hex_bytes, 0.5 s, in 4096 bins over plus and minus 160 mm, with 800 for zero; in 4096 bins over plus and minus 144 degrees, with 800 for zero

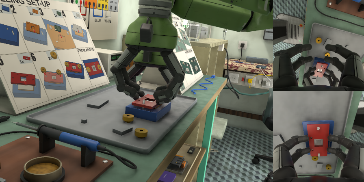R 48 188 659, 0 100 -1, 91 0 -41, 45, tips 18 -31 131, 18 30 131, -18 30 131, -18 -30 130. L 30 137 515, -1 100 0, -98 -1 20, 31, tips 18 24 131, 18 -24 130, -18 -23 131, -18 24 131. Base. Camera 222, 2 24 97, 100 -8 0

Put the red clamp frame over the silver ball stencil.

7FE8007C78008008009DF8007668338008CD84C8008DA85380073984884382B840801803616C07800800800800800800800800800800800800800800800
